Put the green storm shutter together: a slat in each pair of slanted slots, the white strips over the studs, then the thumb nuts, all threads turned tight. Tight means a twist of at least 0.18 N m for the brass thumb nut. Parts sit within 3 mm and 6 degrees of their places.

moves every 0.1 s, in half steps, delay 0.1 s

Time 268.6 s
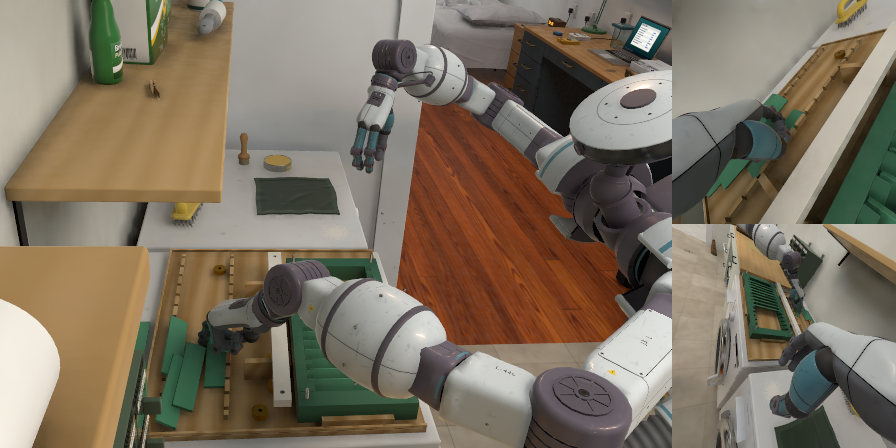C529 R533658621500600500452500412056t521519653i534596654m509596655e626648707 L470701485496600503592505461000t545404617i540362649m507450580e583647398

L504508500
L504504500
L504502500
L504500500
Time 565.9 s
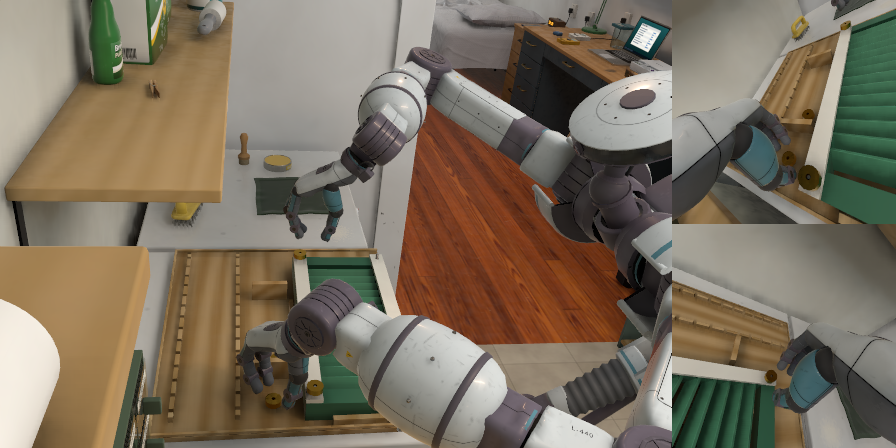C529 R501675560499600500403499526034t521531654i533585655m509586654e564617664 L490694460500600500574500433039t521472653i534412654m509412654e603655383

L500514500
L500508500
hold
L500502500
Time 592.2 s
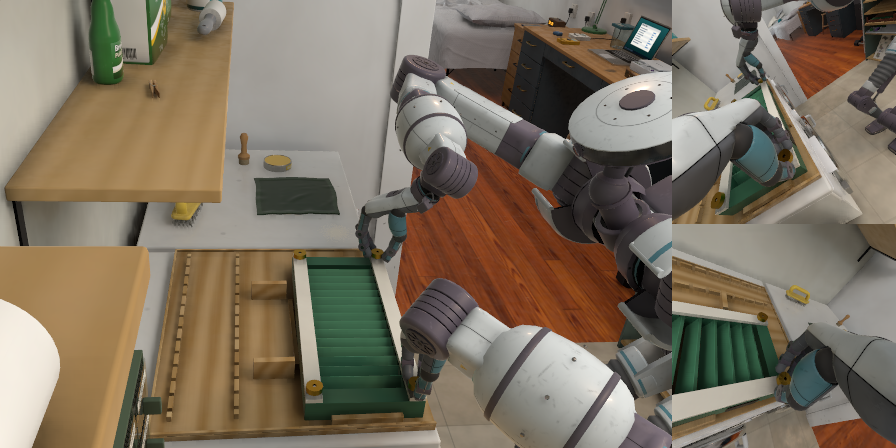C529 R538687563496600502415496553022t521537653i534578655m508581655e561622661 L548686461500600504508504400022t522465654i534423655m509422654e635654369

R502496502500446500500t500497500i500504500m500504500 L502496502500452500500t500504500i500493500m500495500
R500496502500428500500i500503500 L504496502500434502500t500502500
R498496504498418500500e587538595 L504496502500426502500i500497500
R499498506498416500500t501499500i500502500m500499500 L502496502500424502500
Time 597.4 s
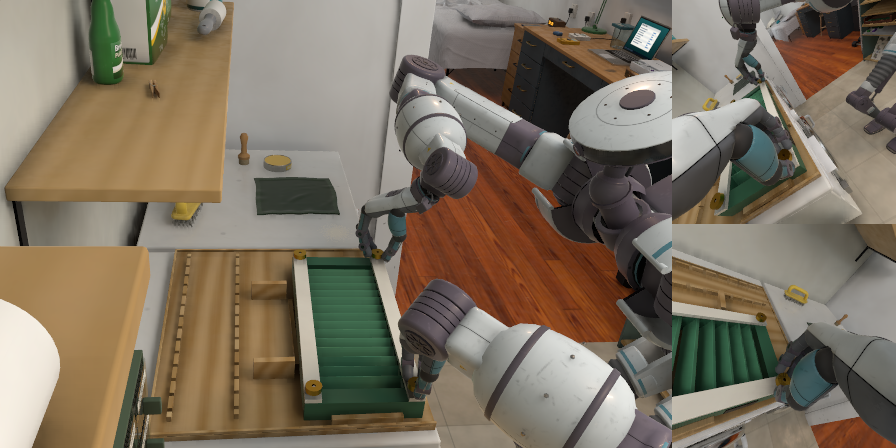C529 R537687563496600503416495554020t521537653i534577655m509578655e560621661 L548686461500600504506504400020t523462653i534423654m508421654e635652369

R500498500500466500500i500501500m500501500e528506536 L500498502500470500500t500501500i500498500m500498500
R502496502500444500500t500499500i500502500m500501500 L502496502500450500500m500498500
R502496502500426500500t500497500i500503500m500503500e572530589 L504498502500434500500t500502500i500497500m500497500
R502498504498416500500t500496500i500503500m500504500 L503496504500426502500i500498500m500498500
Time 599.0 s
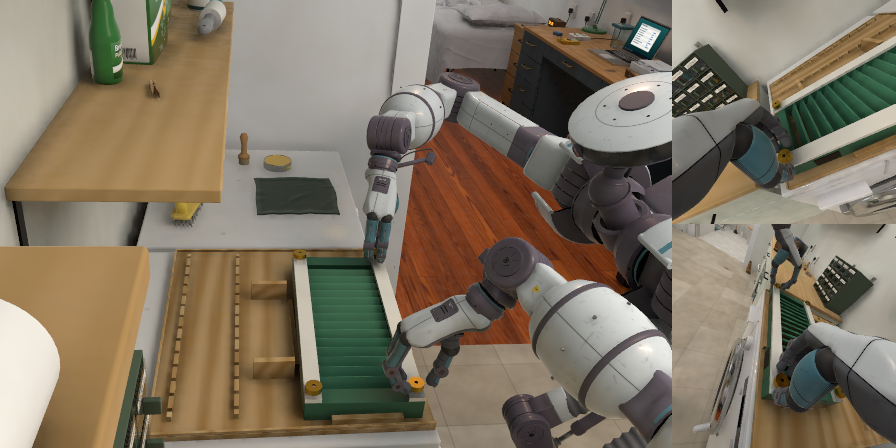C529 R537686564498600497483496401030t521533653i534583655m509583654e591639692 L548685462496600500596504527030t521467653i534417654m508417654e634647369

R496504500500438496500 L498504502496446500500
R498504500500458496500 L500504502496462500500m501500500
R502502500500478498500 L502502502498480498500
hold
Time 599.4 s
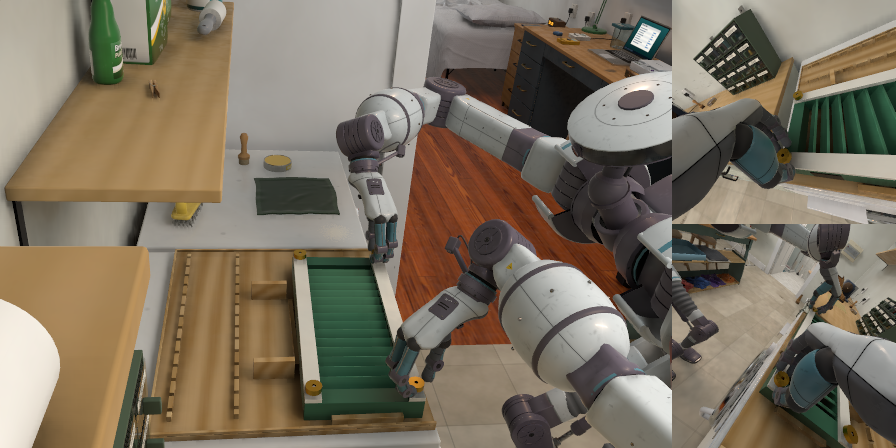C529 R536687564501600497528496404030t522533653i534583655m509583654e582641686 L548686462497600497578504562030t521467653i534417654m509416654e617646375

L502500498498498500500
hold
hold
Rt500502500i499498500m500498500 L498500502500502500500t500498500m500502500
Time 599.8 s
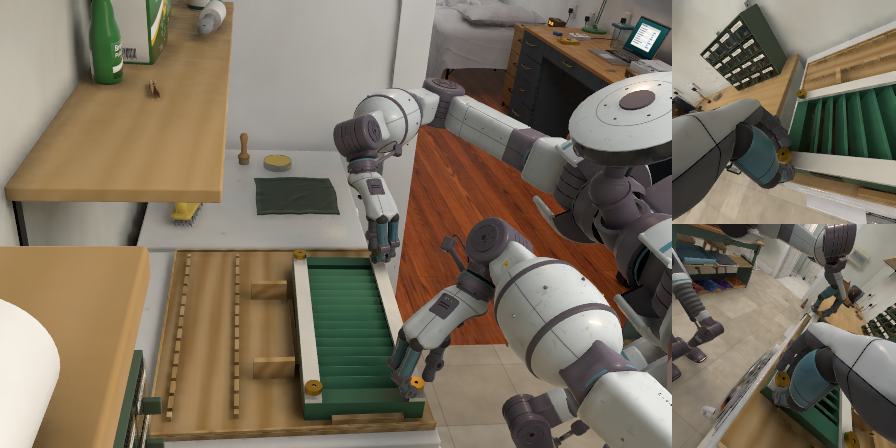C529 R537687564501600497531496405030t522533653i534583655m509583654e581641685 L549686462497600497576504565030t521467653i534417654m509416654e616646376

R500500500498502500500t500505500i499495500m500495500 L498498504t500495500i500503500m500505500
Lm500501500
R500500500500504500500t499500500i500499500m499500500 L500500500500504500500t500496500i500503501m500499500
R502500500500516500500t501507498i500497499m499498499 L500500500500516500500i500503500
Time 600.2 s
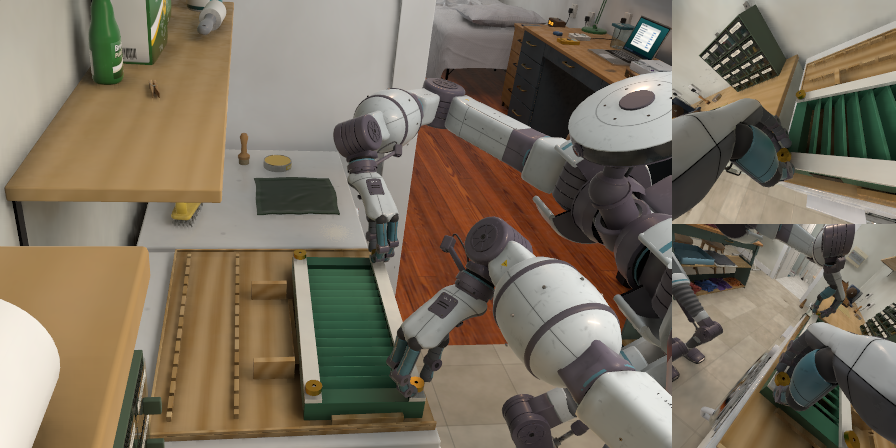C529 R537687564501600496530496405023t522536653i533580655m509579654e581641686 L548686462497600497577504564025t521463653i534419654m509417655e615646376

R502500498500534500500t501515496i499493498m499494498e528490520 L500498500500530500500t500497499i499500500m499504499e543498481
R502498498500556502500t502518495i499492497m500492497 L502498498502550500500t501490497i499504499m499509498
R504496498500572502500i499492498 L502498496502564500500t501486496i499505498m499510497
R504496497500574502500i499492498 L503498494502568500500t501486496
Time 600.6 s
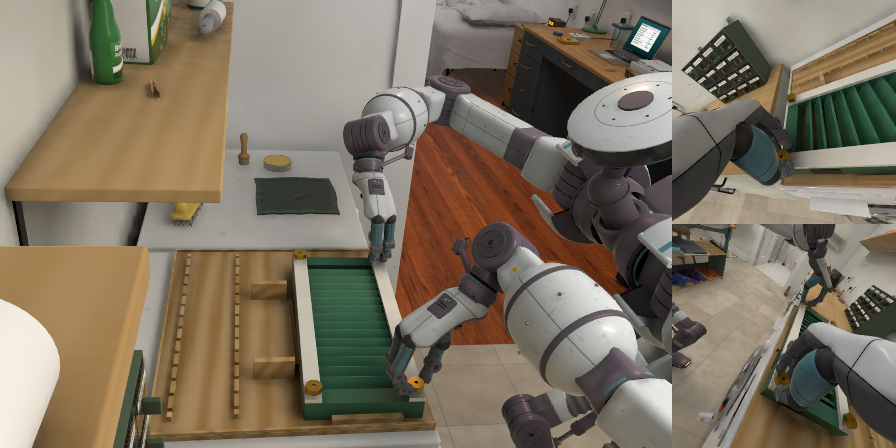C529 R537687564501600496505496400018t521538653i533579654m508576653e587640689 L548686463497600497589504545020t522460653i533421654m509418654e624646372

R502496496500570500500t503514496e534488520 L500498496502566500500t499487496m500508497
R500496498498568500500t504513497i499494499m500496499 L498498496502562500500t498488497
R500496498498568502500t505512497i499495499m500497499 L498498496504562500500t498489497m500507498
R500496496500570502500t505510498i499496499m500498500 L497498496504562500500t497489497i500501500
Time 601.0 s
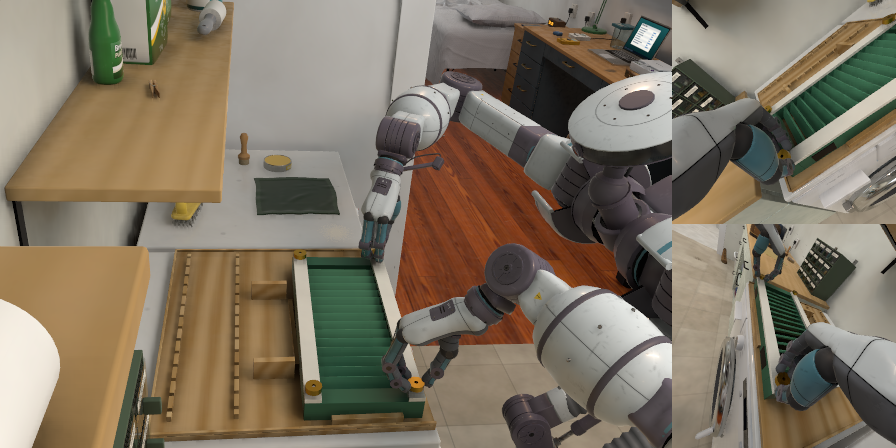C529 R537687564499600497453497412018t519538653i534577654m509576653e594638694 L548686462497600499600503498017t524460653i533424653m509420654e642648367

R500498496502572502500t504508498i499497499m500498499e473510487 L497498496504564502500t497490497m500506498e547498494
R500498496502574502500t504507499m500499500 L497500496502568500500t497491497i500500501m500505498
R500498496500578502500t503506498i500498499 L496500498502570500500t497491497i500499500
R499498494502580500500t503505499 L494500497504572500500t496492498m500504499
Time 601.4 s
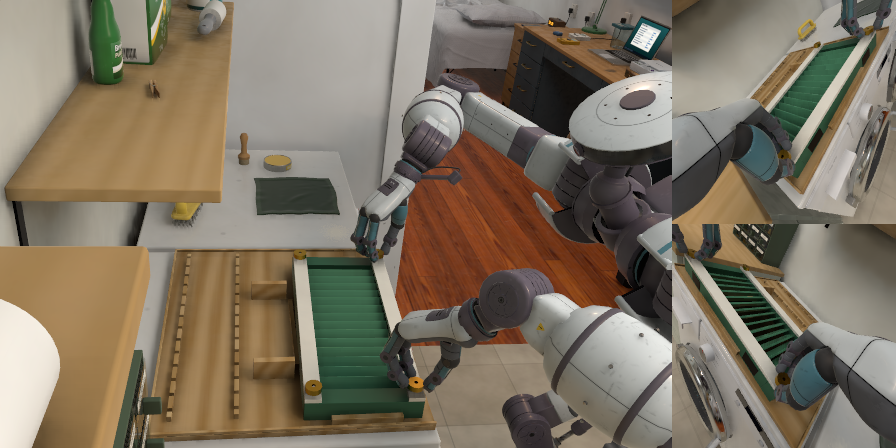C529 R537687564497600498415497448019t521538653i533578655m509577654e590639691 L549686462497600501587503451018t524460653i533424653m509420654e651649366

R499500494502582500500m500499499 L494500497504574498500t496492498m500503499
R498500496502582500500t503506499m500498499e410454414 L494500497502576498500
R498500496504582500500t503508499e409444404 L494500499502574500500
R498500496504580500500t503509498m500496498e415452403 L494502499502572500500
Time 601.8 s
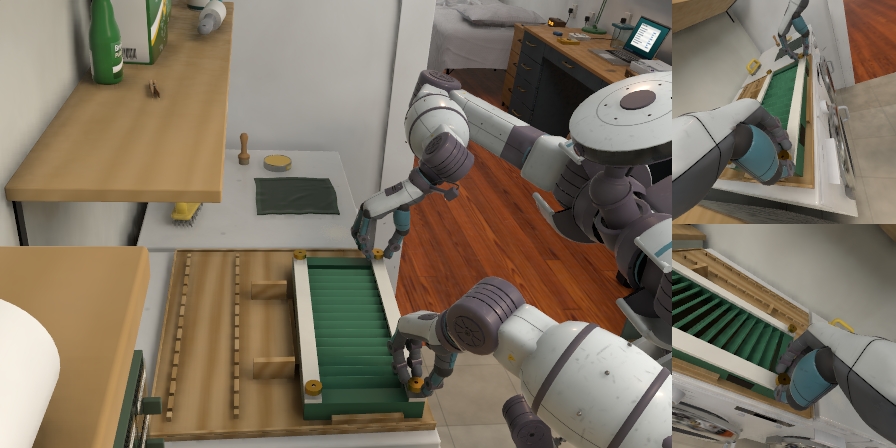C529 R538687563497600498400497506020t521537653i534577654m509578654e574633679 L549686461498600503549504413019t523462653i533424653m509421654e647650366

R498500496504564498500i499497499e439448418 L494502499500558498500m500502499
R498502498504544498500t503507498e462454435 L494502501500540498500
R498500498504524500500 L496502503500522498500
L496502503t496490497
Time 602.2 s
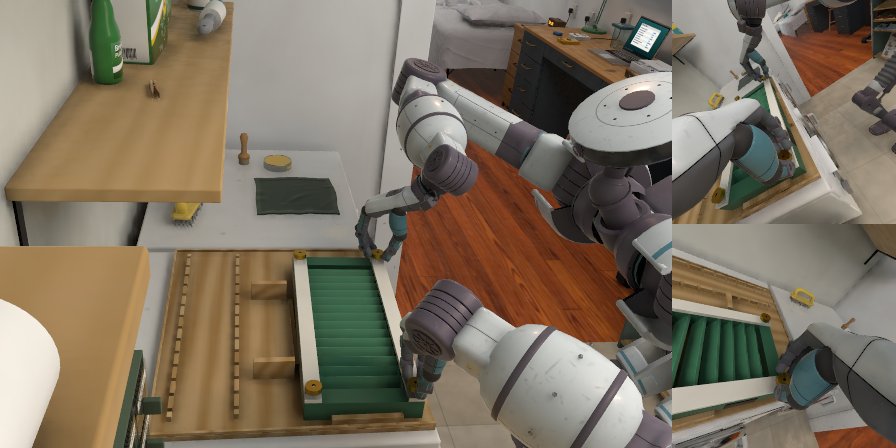C529 R538687563497600501414497551019t521538653i534578654m509578654e562623663 L548686461499600504509504400019t523462653i533423653m509421654e637652368

Rt503508498m500495498 Li500501500
Rt503509498i499496499m500494498
Rt502507498i499497499m500496498 Lt497492498
Rt501502500i500499500m500499500 Lt499498500m500501500
R498500500500496498500t500499500i501500500m500501500 L498502504500496500500t500501500i500499500m500499500
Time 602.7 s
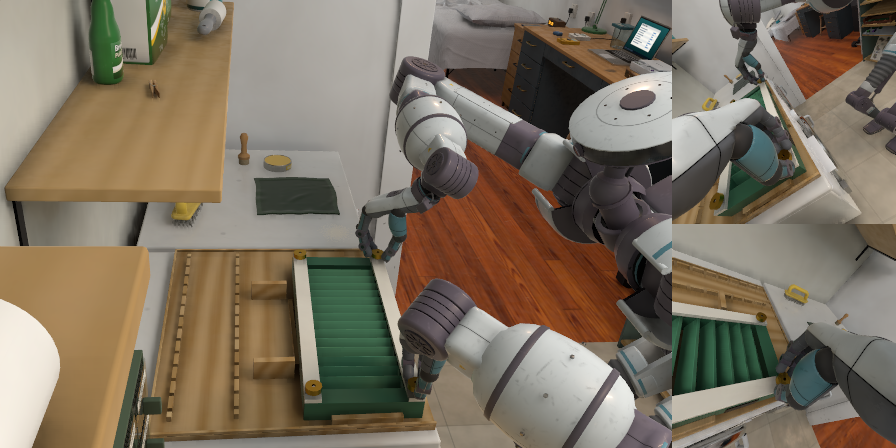C529 R538687563496600502416496554019t522539653i533578654m509579654e560622661 L548686461500600504506504400019t523462653i533423653m509421654e635652369

R498498500500482498500i500501500 L498500504500484500500
R500498502502466500500t500499500m500501500 L498498504500470500500t500500499i500498500m500498500
R502498502502444500500t500499500i500502500m500501500e551514563 L500496502500450500500t499500500i500498500m500498500e549488492
R500496504500426500500t500498500i500503500m500503500 L504496502500434502500t499501500i500497500m500497500
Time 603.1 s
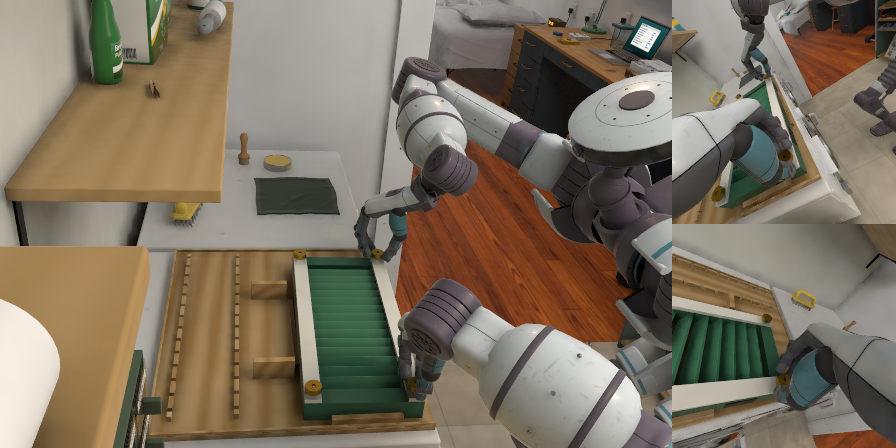C529 R537687563496600502410496543022t522537653i533579654m509580654e563624665 L548686461500600504518504402023t523465654i533422653m509420654e638652368

R499496506498418500500i500502500 L503496504500426502500i500499500m500499500
R499498506498414500500m500501500e596542592 L502498504500424502500
R498500504498416500500t500499500 L500498504500426502500i500501500
R498498502498420500500i500501500 L500498502500428502500i500501500
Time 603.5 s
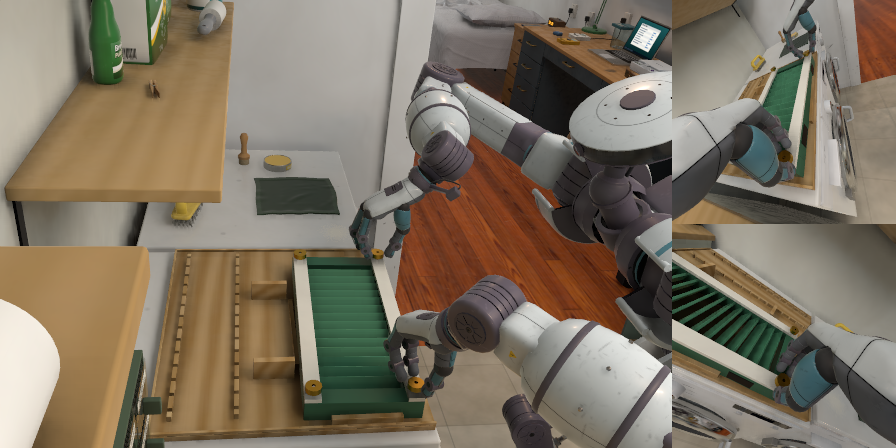C529 R537686563497600501401497485027t522535653i533581654m509583654e579630683 L548685462498600503565503424027t522466654i533420653m509418654e649650366

R496498502496422500500t500499500 L500498500500430502500t501499499
R496500502496424500500m500501500e550524534 L500498500500432502500e488490503
R496500502496428500500 L500500502500434502500t500501499i500499500
R498500502498430500500 L500500502498436502500t499502500i500498501m500499500
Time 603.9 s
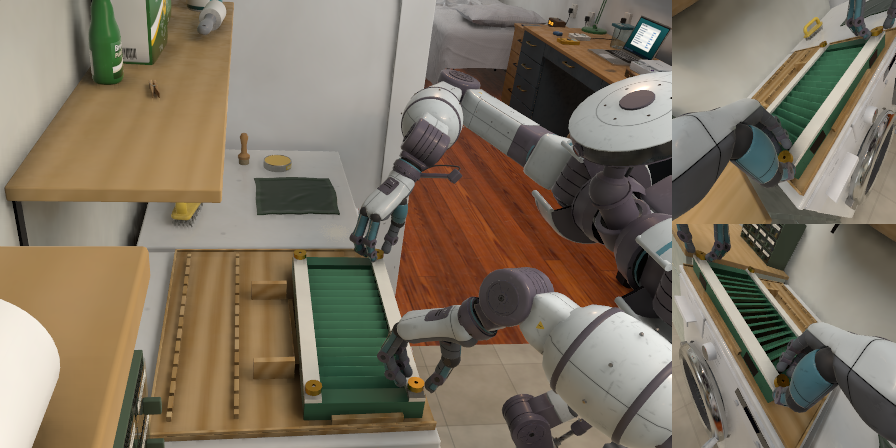C529 R537686563497600499426497433028t522534653i533582654m509582654e592637692 L548685462497600502594504467025t523466653i533421653m509418654e650649366

R498502502498430498500 L500502502498436500500i500497501
R498502502498428498500i500501500e485506492 L498500502498436500500i500497501e426486515
R498502500498428498500 L500502502498436500500
R498502502498424498500t500499500 L500500504496432500500t499500500
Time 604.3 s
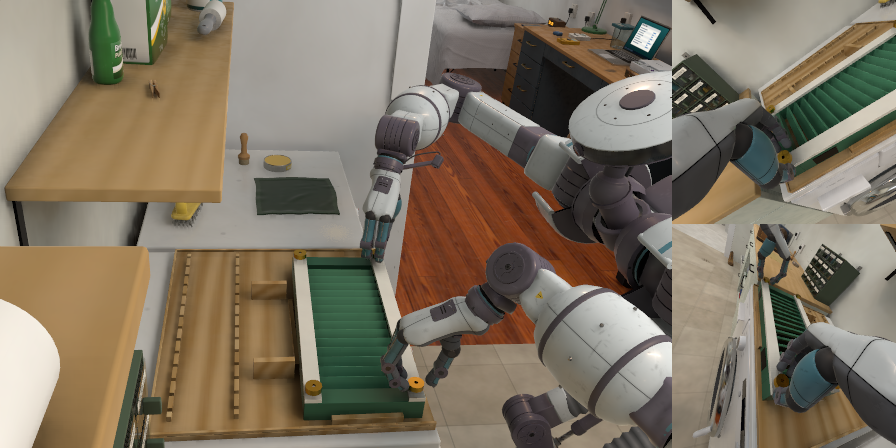C529 R537686563498600497470497405029t522533653i533582654m509583654e593639693 L548685462496600501599504515029t522467653i533418654m509417654e639647368

R498504502500424498500 L500502504496434498500
R498504502500440498500e455502470 L498504504496446500500
R498504500500458498500 L500506502496462500500
R500500498500478498500 L502502500498480500500
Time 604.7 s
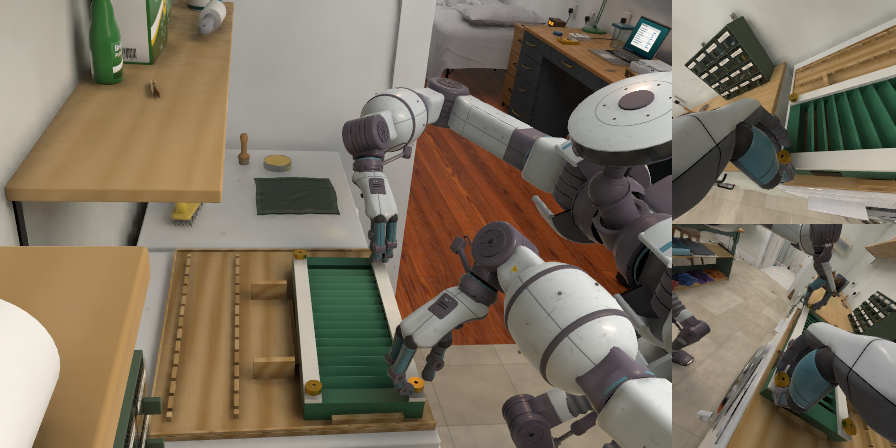C529 R537687564500600496521496402030t521533653i533583654m509583654e584641688 L548686463496600498582504557030t521467653i533418654m509417654e620645374

R502500498 Le489490507
L500498500498498498500
R502500500500500500500
L500502500m500501500
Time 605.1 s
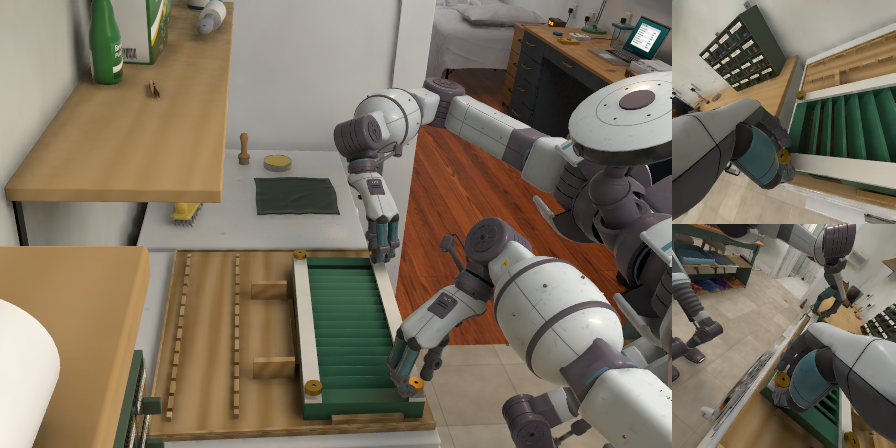C529 R537687563501600496531496405030t521533653i533583654m509583654e581641686 L548686462497600497576504564030t521467653i533418654m509416654e616644376

hold
R500500500
L502500500
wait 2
Ri500501500
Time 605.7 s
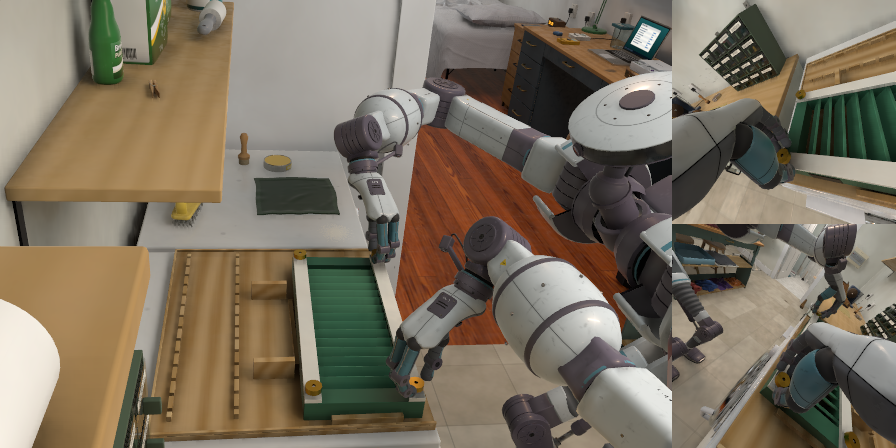C529 R537687564501600496531496405030t521533653i533583654m509583654e581641686 L548686462497600497576504564030t521467653i533418654m509416654e615644376

Rt500504500i500498500m500497500 L502500498t500497500i500503500m501500500
R500500502502500500500t500505500i500496500m500496500 L502500498502502500500t500496500i500504500m501500500
R500500502502502500500m500496500 Lt500496500i500505500m500501500
R500500500500504500500t500503500i500496500m500497500 L502500500500504500500t500496500m499500500
R500500500500516500500t500503499i500499500m500499500 L502500500500516502500t500497499i500502499m499503499
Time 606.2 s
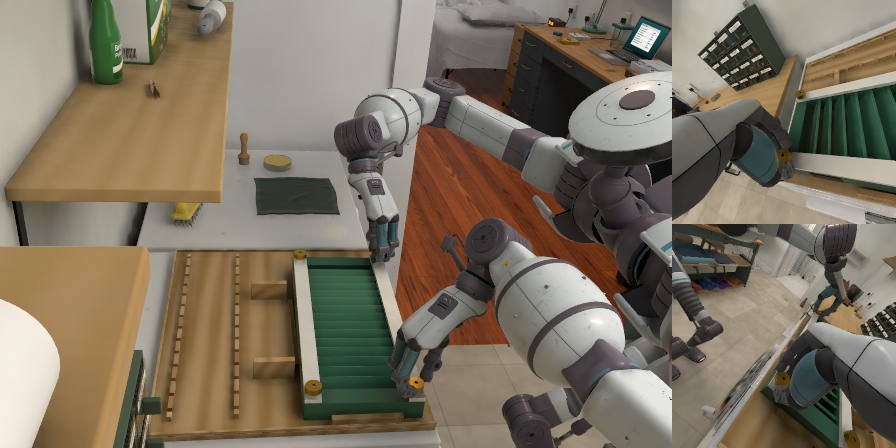C529 R537687564501600497530497405023t521537653i534580654m509580654e581641686 L548686462497600498577504564025t522464653i533421655m510416655e617644376

R502498500500534500500t501511497i499496499m500496498 L500500500500530502500t501490497i499505498m499507498
R502498498500556502500t502517495i499493498m500493497 L502498498500550500500t502483494i499508497m500510496
R502498498500572502500t502515496e552490533 L502498496500564500500t501483495i499508498m500509497
R504496498498576502500t502515496i499492498 L502496496502568500500
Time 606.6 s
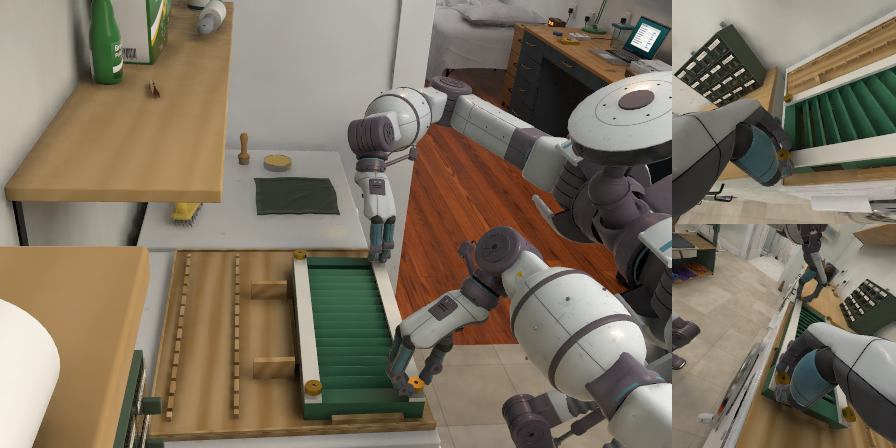C529 R537687564500600497498497400019t521539652i534579654m509577653e586641689 L548686462497600498592504539017t523459652i533424653m509419654e625646372

R502496496498572502500t502514496i499493498m499495499 L500496496502566500500i499507498m500509497
R500496496500570502500t503513497i499494499m499496499 L498498496502564502500i499508498
R500496498500570502500t504512497i499496499e511484505 L498498496504564502500t499486496i499507498
R500496498500570502500t504511497m500497499 L498498496504564500500t499487496i499505499m500507498
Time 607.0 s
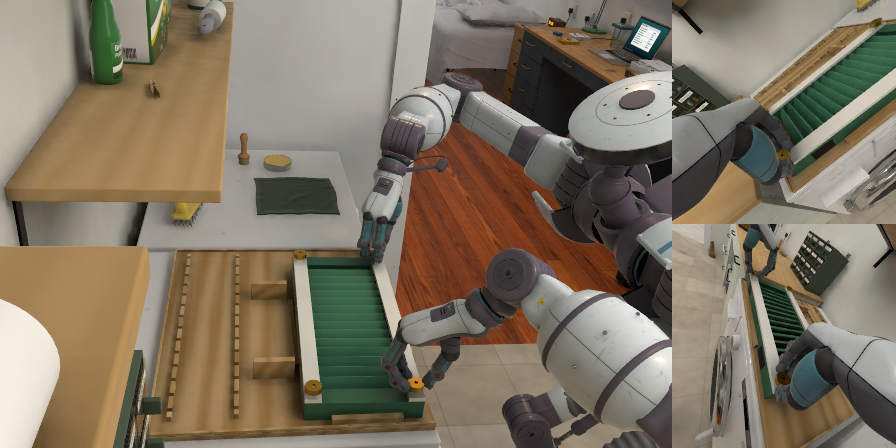C529 R537687564498600498447497415019t520538653i534578654m508577654e594639694 L549686462496600499600504491017t523459652i533425654m509420654e643648367

R500498496500572502500t503509498i499497499m500498500e475506487 L498498496502564500500t499488497i499504499e541498495
R500498496500574502500t503508498m500499499 L496498498502566500500t499490497m500506498
R500498498500578502500t503508498i500498499 L496498498502570500500t499491497i500503499
R498498496502580500500t503507498m500499499 L498500496504574500500t499491497i500502499m500504498
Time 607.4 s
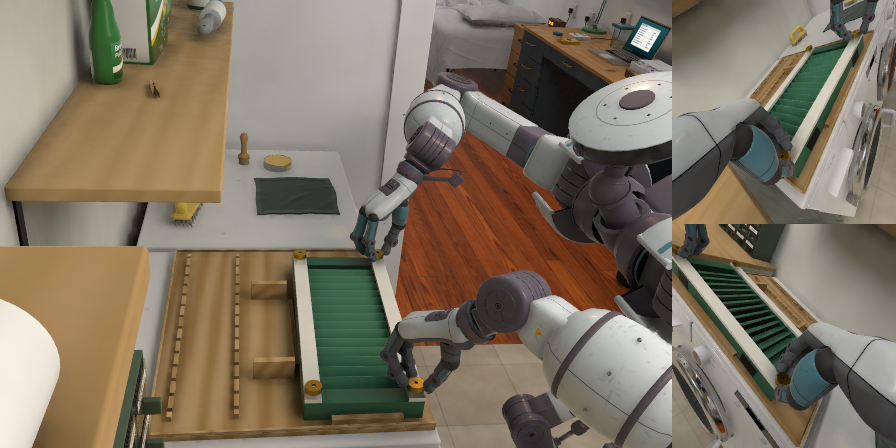C529 R537687564497600498411496455019t521538653i533579654m508577654e590638691 L549686462497600501583503445017t523461653i533425654m509420654e652649366

R498498496502582500500 L498500498504574500500t499492498i500501500m500503499
R498498496502584500500t503509498i499497499m500498499e406462414 L496500498502574498500
R498498496504582502500t503510498i499496499m500497499 L496500500500574498500t499491498m500504499e442502509
R498500496504578500500t503512497m500496499e419444402 L496500500500570498500
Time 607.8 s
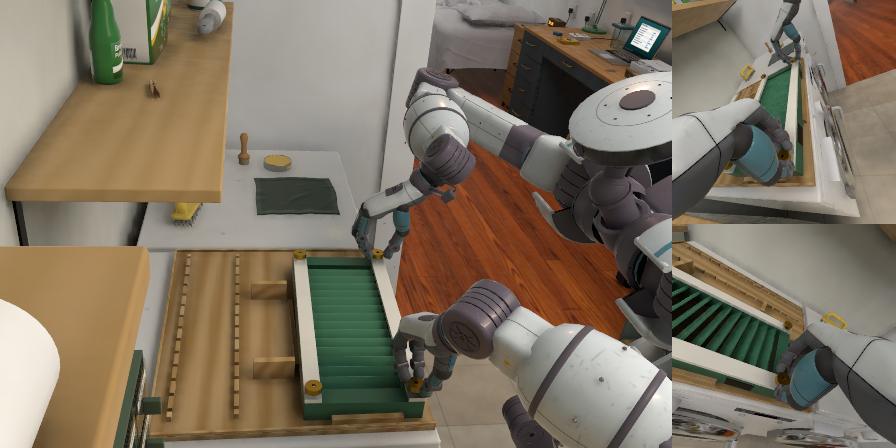C529 R538687563497600499401497515019t521538653i534578654m508578654e573633678 L549686461498600504542504409018t523461653i534425654m509420654e647650366

R498500496504562500500e443440421 L496500500502556498500t498492498
R498500498504542500500i499495499e467446442 L496502502502540498500t498493498
R498500500504522500500 L498500502500520500500i500501499m500503499
Rt503510498 Lt498494498m500502499
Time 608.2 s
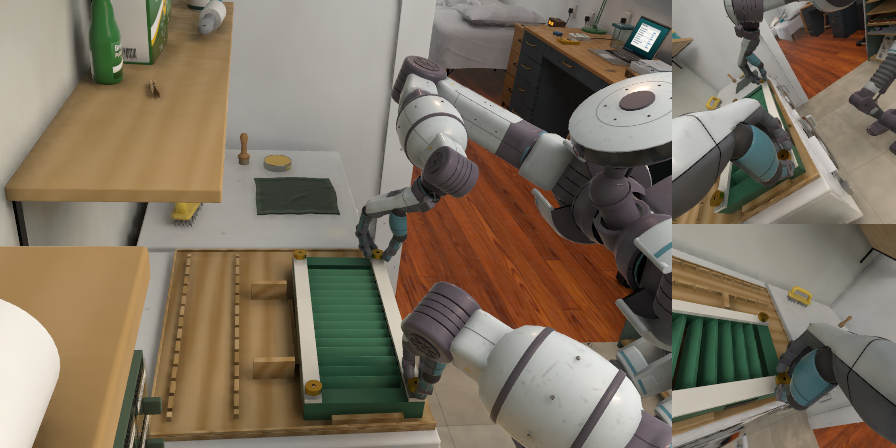C529 R538687563496600502415496553019t521539653i533578654m508578654e562622663 L549686461500600505507505400018t523461653i534425654m509420654e637651368

R498500500i499496499
Rt503509498 Lt498493498
Rm500497499 L498500500t498491498m499503499
hold
Lt498491498i499502500m500504499
hold
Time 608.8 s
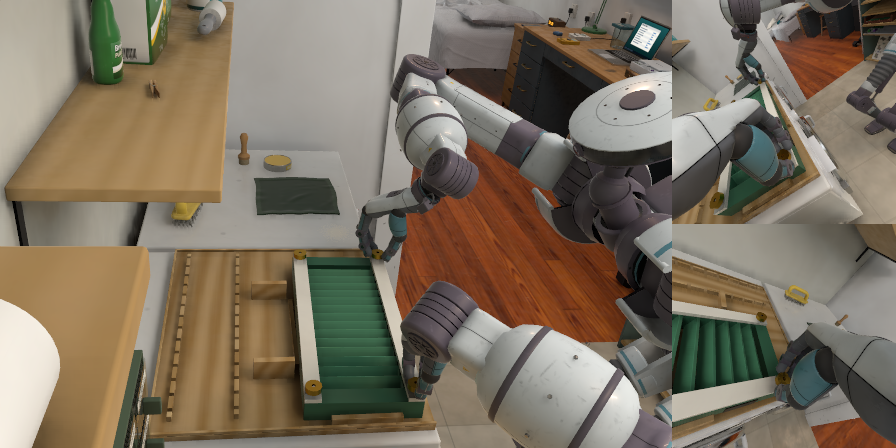C529 R538687563496600503416495554019t521539653i533578654m508578654e561621661 L549686460499600505506505400018t523460653i533424654m509420654e637651368

R498500500t503507498i500497499 Lt498493498
Rt501503500i500499500m500499500 Lt499498499i500501499m500501499
R498500500500496498500t500499500i500501500m500501500 L498502504500498500500t500501500i501500500m499500500
R498498500500484498500 L498500504500486500500i500499500m499499500
R498498502500468500500t500499500i500501500m500501500 L498498504500472500500i500498500
R502496502500446500500i500501500m500501500e549516562 L500496504500452500500t499500500i500498500m500498500
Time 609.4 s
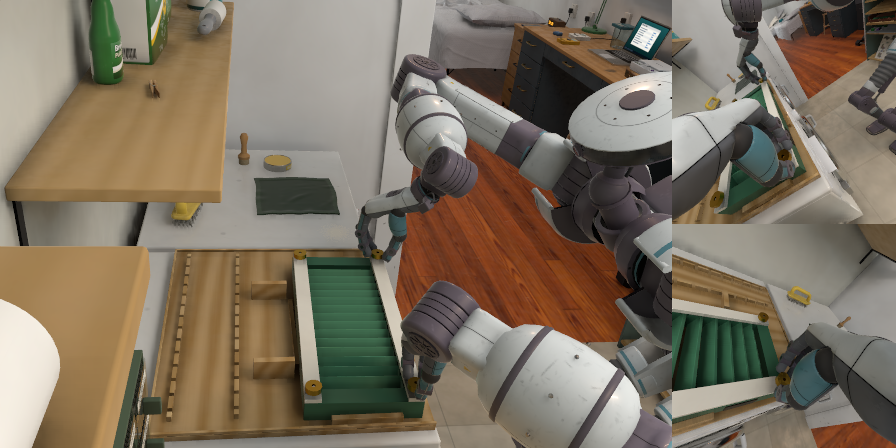C529 R537687563497600503413496549022t520537653i533579654m508579654e562621662 L548686461499600505510505401021t523463653i534424654m508419654e637651368

R502498504500428500500t500498500i500503500m500503500 L502496504500434500500t499502500i500497500m500497500
R500498504498418500500m500504500e587536595 L503496504500426500500m500498500
R500498504498414500500t500498499m500503500 L502496504500424502500m501500500
R500498504498416500500 L500498502500426502500t501500499m500501500
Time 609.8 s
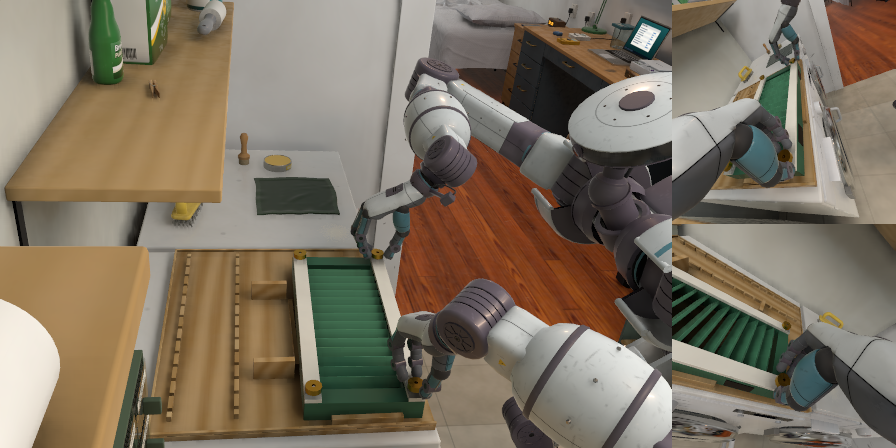C529 R537687563497600502400497502026t521535653i533582654m508581654e575627678 L548686461498600504552504415026t522465653i534421654m508417654e647650366

R498500504496418500500t500499500 L500500500500428502500t501499499
R496500502496420500500e570532553 L498500500500428502500t500501500i500499500
R496498502496424500500t501499501i500501500 L500500502500432500500
R498498500498428500500 L500498502500436500500e471490503
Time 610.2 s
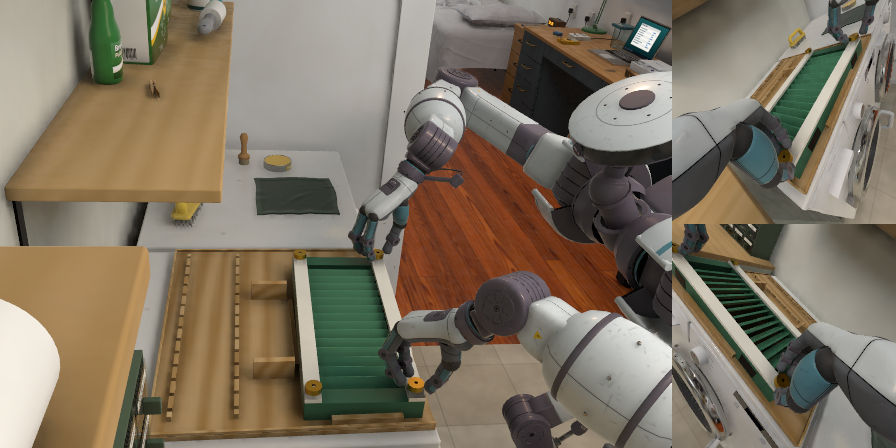C529 R537686563497600500417497444029t520533653i533582654m508583654e590635691 L548685461496600502589504455026t523465652i534420654m508418654e652649366

R498502500498430500500 L500500502498436502500i500499500
R498502502498430498500 L500500502498436502500t499501500i500498500m501499500
R498500502498430498500e489504495 L500500502498436500500
R498500500498430498500 L500502502498436498500
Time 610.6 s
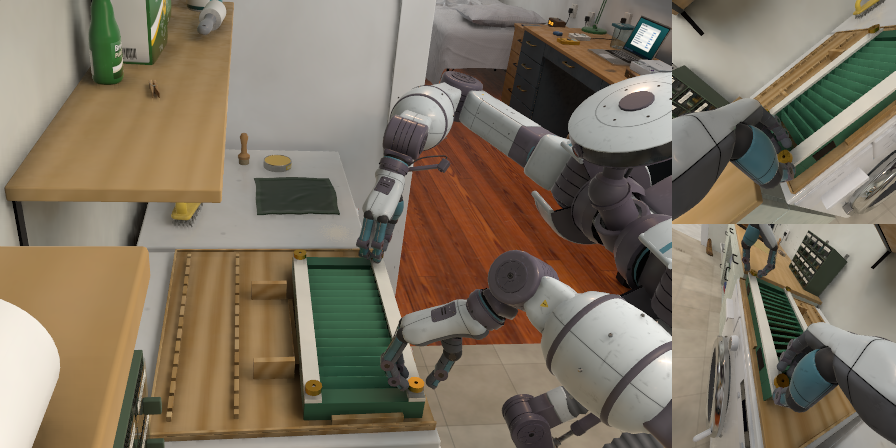C529 R537686564497600498457497410030t521533654i533583654m508583654e593639693 L548685462495600501600505502028t522466653i534419654m509417654e644647367

R498502500498426498500 L500504502498434498500
R498506502500424498500 L500504502496432498500e397484532
R498506502500436498500 L498504504496444500500
R500504500500454498500 L498502504496460500500
